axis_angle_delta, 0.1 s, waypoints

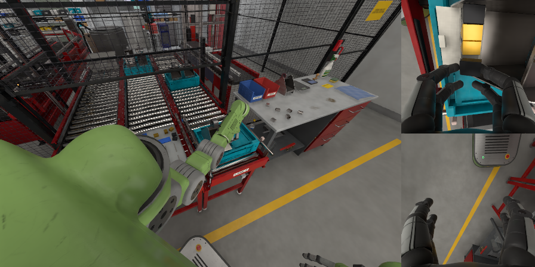R 354 -292 171, 0 0 -100, 0 100 0, 126, tips 18 -74 147, 18 74 147, -18 74 147, -18 -74 147. L 663 328 186, 5 12 -99, 43 89 13, 31, tips 19 24 146, 18 -24 146, -18 -16 144, -18 16 144. Base. Head 43 46. Camera 93 55 844, 51 48 -72, 68 -73 0

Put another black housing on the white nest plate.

right position: 0.0 0.1 0.0; rotation: 0.02 -1.00 0.02 0.1
left position: 0.2 0.2 -1.4; gripper: 1.7; thumb: 0.0 -0.4 -0.1; index: 0.0 0.7 -0.2; middle: 0.0 0.0 0.0; ring: 0.0 0.0 0.0
base: -0.1 0.0 0.0
head: -0.2 0.0
